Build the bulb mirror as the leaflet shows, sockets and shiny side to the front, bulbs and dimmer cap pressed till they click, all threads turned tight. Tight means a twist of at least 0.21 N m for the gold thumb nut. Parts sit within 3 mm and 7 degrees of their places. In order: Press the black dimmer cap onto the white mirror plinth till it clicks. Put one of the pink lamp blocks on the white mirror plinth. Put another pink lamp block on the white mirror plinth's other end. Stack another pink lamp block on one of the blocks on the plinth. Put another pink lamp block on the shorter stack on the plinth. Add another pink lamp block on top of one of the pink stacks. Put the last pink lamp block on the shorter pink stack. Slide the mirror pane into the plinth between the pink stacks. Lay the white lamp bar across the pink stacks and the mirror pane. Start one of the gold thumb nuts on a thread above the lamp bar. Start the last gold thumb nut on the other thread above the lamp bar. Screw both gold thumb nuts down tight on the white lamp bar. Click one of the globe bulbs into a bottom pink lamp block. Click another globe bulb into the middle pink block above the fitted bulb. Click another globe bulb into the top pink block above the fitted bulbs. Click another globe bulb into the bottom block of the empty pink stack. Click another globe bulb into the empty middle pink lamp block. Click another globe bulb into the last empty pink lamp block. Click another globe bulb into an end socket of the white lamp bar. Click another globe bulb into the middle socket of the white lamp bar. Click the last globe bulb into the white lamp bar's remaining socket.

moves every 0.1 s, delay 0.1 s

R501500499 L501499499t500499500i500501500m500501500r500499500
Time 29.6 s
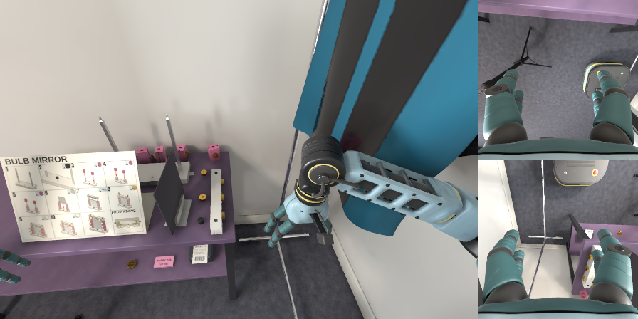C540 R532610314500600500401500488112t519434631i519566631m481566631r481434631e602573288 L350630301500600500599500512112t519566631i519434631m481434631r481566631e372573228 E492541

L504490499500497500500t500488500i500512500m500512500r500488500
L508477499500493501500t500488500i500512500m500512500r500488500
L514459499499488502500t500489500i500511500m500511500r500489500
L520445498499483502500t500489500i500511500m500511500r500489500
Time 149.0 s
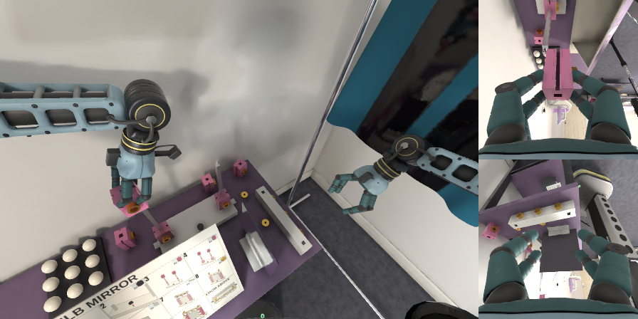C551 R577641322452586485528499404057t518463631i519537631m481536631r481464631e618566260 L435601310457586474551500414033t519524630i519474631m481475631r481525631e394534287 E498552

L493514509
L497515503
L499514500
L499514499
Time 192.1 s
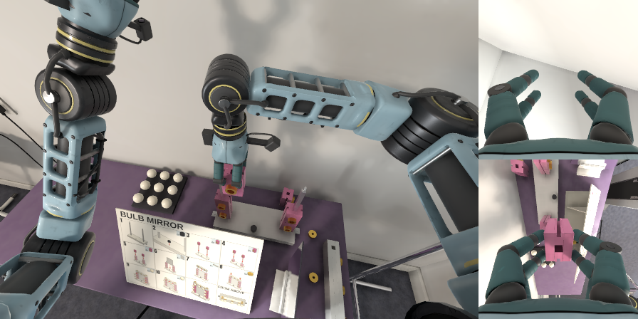C551 R492597318501600499479499402034t518476630i519526631m481525631r481475630e566552306 L468497335546420538418478552056t518536631i519464631m481463631r481536631e415601275 E498552

R477503503
R490500501501501501500
R498499499
hold
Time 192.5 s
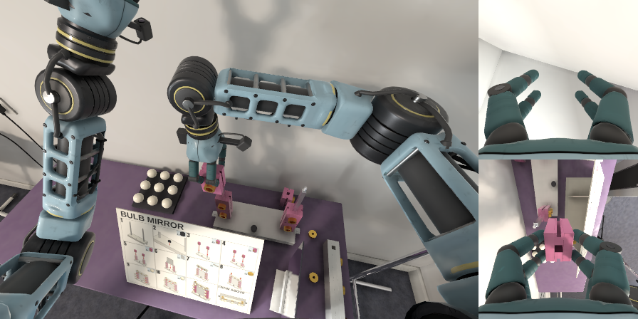C551 R481598320501600499478499402034t518476630i519526631m481525631r481475630e556552307 L468497335546420538418478552056t518536631i519464631m481463631r481536631e415601275 E498552

R501499498501500501500
hold
R500500499
hold
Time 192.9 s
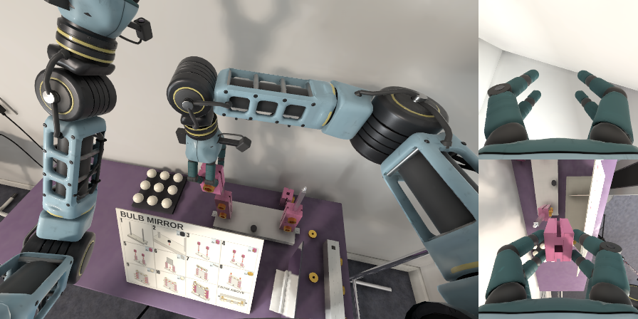C551 R481598320500600500477500403034t518476630i519526631m481525631r481475630e556552307 L468497335546420538418478552056t518536631i519464631m481463631r481536631e415601276 E498552

hold
R501499499 L502499498
L503499497
hold
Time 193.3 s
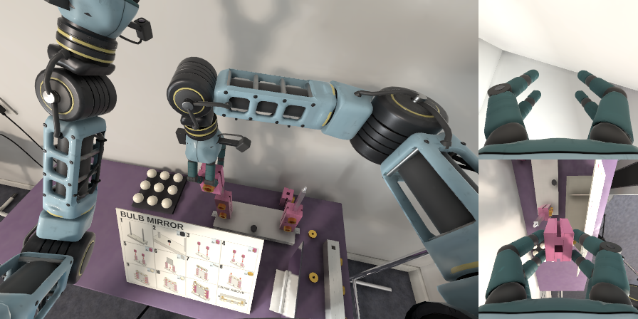C551 R481598321500600500478500403034t518476630i519526631m481525631r481475630e556552307 L468497335546420538418478552056t518536631i519464631m481463631r481536631e415601276 E498552

Rt500519494
L502498498
hold
hold
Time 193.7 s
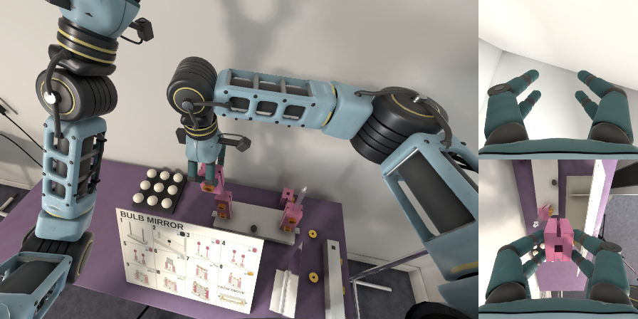C551 R481598321500600500478500403034t518476630i519526631m481525631r481475630e556552307 L469497335546420538418478552056t518536631i519464631m481463631r481536631e414600276 E498552

hold
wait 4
R504500509
R506501521499499500500
R508501531
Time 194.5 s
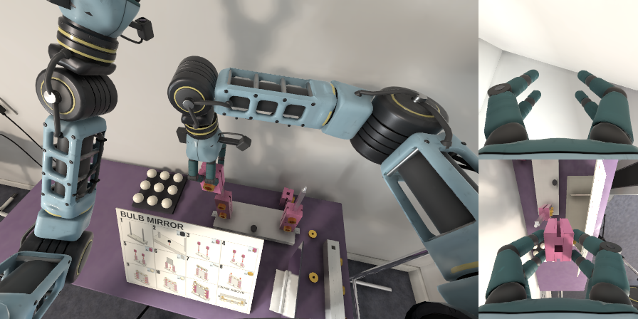C551 R482598322500600500478500403034t518476630i519526631m481525631r481475630e556552307 L469497335546420538418478552056t518536631i519464631m481463631r481536631e414600276 E498552

R509503534499499501500
R508507528
R506511520
R504513510
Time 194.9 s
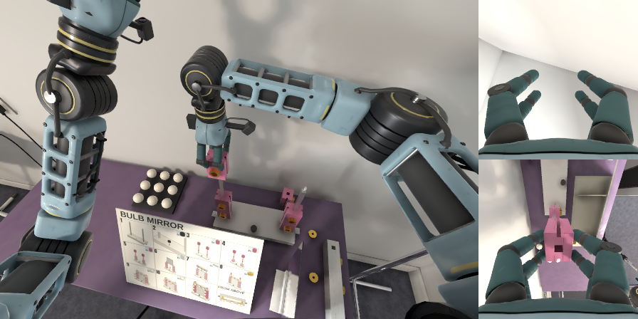C551 R484600332499600498479498402034t518476630i519526631m481525631r481475630e556552306 L469497335546420538418478552056t518536631i519464631m481463631r481536631e414600276 E498552

R502514503
R501514500
R501514499
R501514499
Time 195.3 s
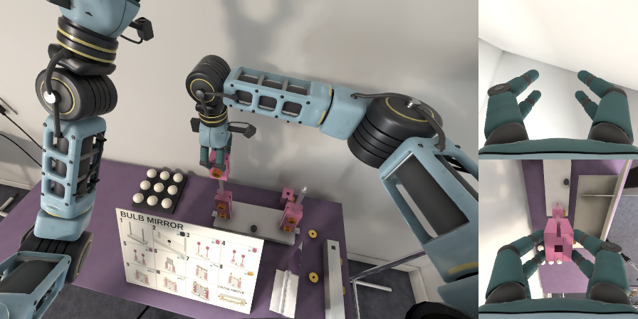C551 R485605335499600499479498402034t518476630i519526631m481525631r481475630e556554307 L469497335546420538418478552056t518536631i519464631m481463631r481536631e414600276 E498552

R501513498
R501509498
hold
hold
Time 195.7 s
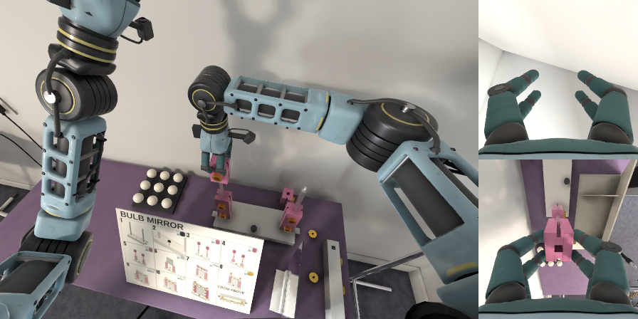C551 R485610335499600499479499402034t518476630i519526631m481525631r481475630e556557306 L469497335546420538418478552056t518536631i519464631m481463631r481536631e414600276 E498552

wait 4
R502499499
hold
hold
hold
R501510499
R501522499
R501534499
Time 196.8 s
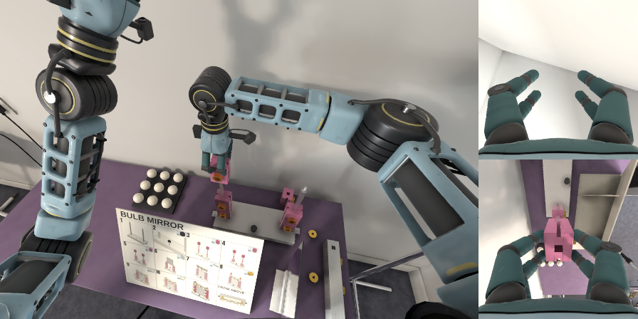C551 R485610335499600499479499402034t518476631i519526631m481525631r481475630e556557306 L469497335546420538418478552056t518536631i519464631m481463631r481536631e414600276 E498552

R501541499
R501544499
R501545499
R501539499i500467485r500530488
